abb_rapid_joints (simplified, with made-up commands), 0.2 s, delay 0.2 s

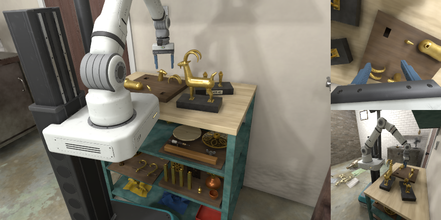R joints -88 35 100 0 46 -15, 79 550 150, 0 0 -100, -98 -22 0, 74. Torso joints 525. Base. Camera 451 -588 497, -28 84 -46, 96 29 -6
MoveAbsJ [-88.0,34.6,99.6,0.0,45.7,-14.6], v10, fine, tool0;
g_MoveTo 73.8;
Set_torso [525.1];
Set_base [0.0,0.0,0.0];

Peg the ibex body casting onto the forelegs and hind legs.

MoveAbsJ [-94.6,34.3,101.4,0.0,44.5,-26.1], v200, fine, tool0;
Set_base [0.1,0.0,0.0];
